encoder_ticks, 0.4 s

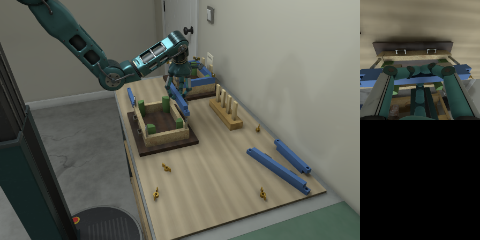R joints -4 23 92 27 -97 131, 512 63 162, -8 -12 -99, -47 -87 15, 11, tips 0 -8 145, 8 5 146, -21 12 152. Torso joints 836. Base. Camera 216 -878 709, 25 79 -56, 95 -31 -2
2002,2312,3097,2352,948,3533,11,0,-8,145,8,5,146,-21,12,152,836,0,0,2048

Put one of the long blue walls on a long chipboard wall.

2000,2313,3085,2347,951,3535,0,0,2,139,-11,-6,130,13,-7,127,836,0,0,2048
